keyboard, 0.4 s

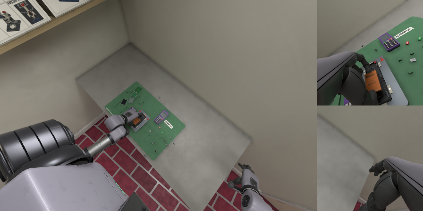R 416 758 -90, 0 100 0, 70 0 71, 96, tips 15 -12 123, 26 105 124, 5 106 125, -16 106 122, -40 102 103. L -159 846 233, 4 100 -3, -62 0 -78, 27, tips 15 -18 108, 24 -76 110, 5 -45 64, -12 -42 57, -27 -39 53. Base. Head 45 68. Camera 889, 0 92 38, 100 0 0

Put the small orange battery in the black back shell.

L> f7 x15
